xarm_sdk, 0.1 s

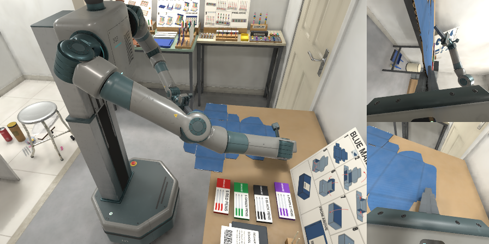R 791 -8 800, 11 75 -65, 98 0 17, 0. L 396 128 792, 63 -76 -14, 22 0 98, 3. Base. Camera 540 -838 1590, -16 75 -64, 98 18 -4
right.set_servo_cartesian([791.4, -7.8, 799.7, 165.0, -47.6, 101.3])
right.set_gripper_position(0)
left.set_servo_cartesian([395.6, 128.2, 792.2, 98.3, 9.7, 40.9])
left.set_gripper_position(18)
base.move(0.0, 0.0, 0.0)

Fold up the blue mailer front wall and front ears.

right.set_servo_cartesian([790.9, -8.0, 795.3, 165.2, -47.2, 101.1])
left.set_servo_cartesian([401.0, 129.1, 810.7, 105.4, 17.3, 42.6])
left.set_gripper_position(1)
